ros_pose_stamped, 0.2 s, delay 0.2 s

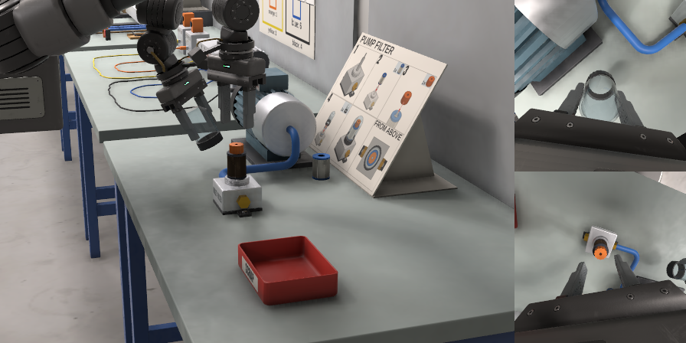R 457 -100 178, 0 0 -100, -55 83 0, 51. L 433 166 92, 43 -11 -90, -70 -66 -25, 57. Base. Camera 138 -1658 596, 21 93 -31, 97 -23 -1
right_pose: {position: {x: 0.4571, y: -0.0995, z: 0.1775}, orientation: {x: 0.289, y: -0.957, z: 0.000, w: 0.001}}
right_gripper: {position: 0.0509}
left_pose: {position: {x: 0.4325, y: 0.1664, z: 0.0919}, orientation: {x: -0.884, y: 0.408, z: -0.225, w: 0.039}}
left_gripper: {position: 0.0572}
base: {forward: 0.0000, left: 0.0000, turn_left: 0.000}

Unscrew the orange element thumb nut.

right_pose: {position: {x: 0.4561, y: -0.1005, z: 0.1672}, orientation: {x: 0.245, y: -0.970, z: 0.000, w: 0.000}}
left_pose: {position: {x: 0.4326, y: 0.1652, z: 0.0925}, orientation: {x: -0.884, y: 0.407, z: -0.224, w: 0.040}}
left_gripper: {position: 0.0476}
